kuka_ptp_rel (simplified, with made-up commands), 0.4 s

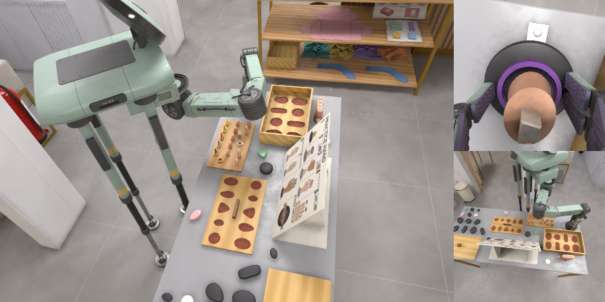R joints 53 104 -86 125 -77 85 10, 612 71 32, 0 0 -100, 87 -49 0, 84. Torso joints 614. Base. Camera 77 -1115 1125, 19 63 -75, 91 -39 -10

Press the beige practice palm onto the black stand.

PTP_REL {A1 0.20, A2 2.16, A3 4.13, A4 -1.42, A5 4.12, A6 2.46, A7 -0.77}
